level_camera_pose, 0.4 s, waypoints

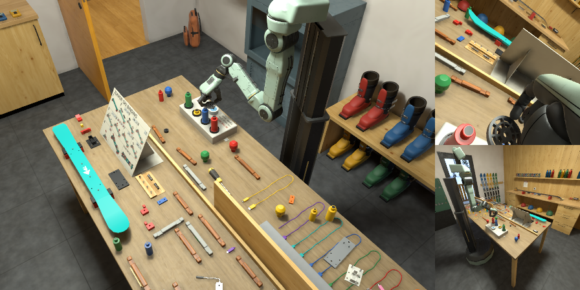R -41 1263 1573, 0 100 -2, -88 -1 -47, 31, tips 21 22 132, 22 90 131, 8 54 76, -14 51 67. Base. Camera 2298, 0 71 71, 100 0 0
R490816643500600498412499453031t500500500i500500500m500500500r500500500 B500500500

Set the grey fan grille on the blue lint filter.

R492826666501600500407501464015t500517495i502485495m500499501
